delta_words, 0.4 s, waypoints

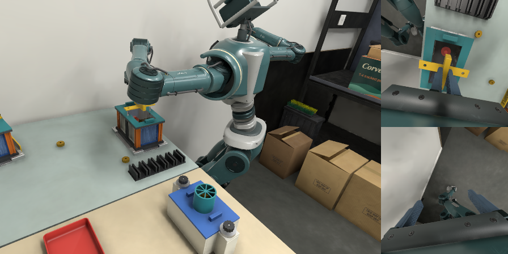R 345 396 1530, 0 100 0, 97 0 -23, 110. L -158 429 936, 0 100 0, -80 0 -59, 11. Base. Camera 613, 5 49 87, 99 -11 0

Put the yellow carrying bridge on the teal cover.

R right 0 L left 4 down 6 away 8 tipnear 1 close 11 B500500500
